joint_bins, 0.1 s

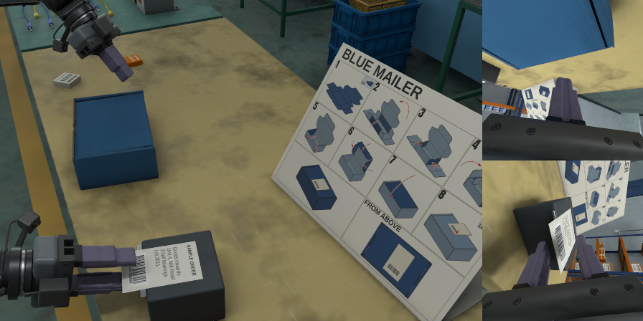R joints 31 17 0 39 -31 8 94, 742 -325 933, 91 32 -27, 26 7 96, 41. L joints 23 14 -14 88 -43 -55 40, 644 144 1005, 62 -26 -74, 39 92 0, 0. Torso joints 557. Base. Camera 928 -792 1489, -3 80 -60, 100 4 0

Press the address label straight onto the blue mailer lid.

128 128 128 128 128 128 128 2 128 128 128 128 128 128 128 1 128 128 128 128
